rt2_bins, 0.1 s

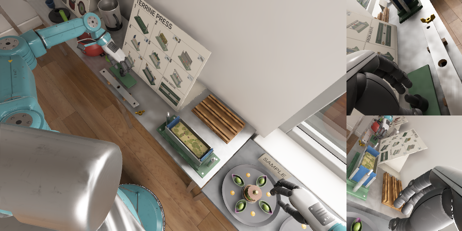R 479 -315 205, 9 26 -96, 34 90 28, 17, tips 15 31 125, 24 62 126, 6 63 125. L 476 456 50, -1 0 -100, -33 94 0, 36, tips 15 -21 124, 24 -72 125, 7 -72 126. Base. Camera 233 -136 788, 31 31 -90, 73 -68 2

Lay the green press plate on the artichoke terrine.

0 128 128 128 128 128 128 210 128 128 128 128 128 128 128 128 128 128 128 122 128 128 128 159 128 128 128 128 128 128 128 128 128 128 128 128
